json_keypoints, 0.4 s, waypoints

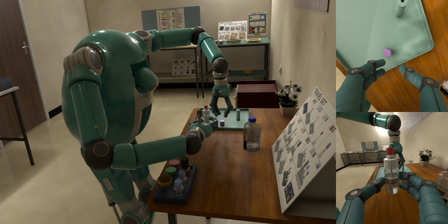R 393 -9 138, 1 100 -6, 100 -1 -1, 24, tips 0 -21 145, 12 21 146, -12 21 146. L 418 240 79, 0 0 -100, 89 -46 0, 28, tips 0 23 145, 12 -22 147, -12 -22 147. Base. Camera 627 -1092 587, -32 88 -34, 95 31 -8
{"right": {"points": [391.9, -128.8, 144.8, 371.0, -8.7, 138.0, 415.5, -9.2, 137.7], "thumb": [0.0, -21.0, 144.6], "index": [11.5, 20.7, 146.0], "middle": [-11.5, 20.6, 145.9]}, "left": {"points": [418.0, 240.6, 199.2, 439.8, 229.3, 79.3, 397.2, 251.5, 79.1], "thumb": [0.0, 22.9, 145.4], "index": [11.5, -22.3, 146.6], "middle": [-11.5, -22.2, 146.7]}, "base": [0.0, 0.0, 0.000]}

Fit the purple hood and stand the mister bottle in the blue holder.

{"right": {"points": [392.1, -129.1, 144.9, 378.6, -9.1, 138.1, 408.3, -9.5, 137.8], "thumb": [0.0, 6.7, 130.9], "index": [11.5, -2.2, 137.1], "middle": [-11.5, -2.2, 137.1]}, "left": {"points": [418.8, 266.4, 176.2, 442.3, 256.5, 56.5, 398.6, 276.6, 55.9], "thumb": [0.0, 23.4, 145.5], "index": [11.5, -22.0, 146.5], "middle": [-11.5, -22.9, 147.0]}, "base": [0.1, 0.0, 0.000]}
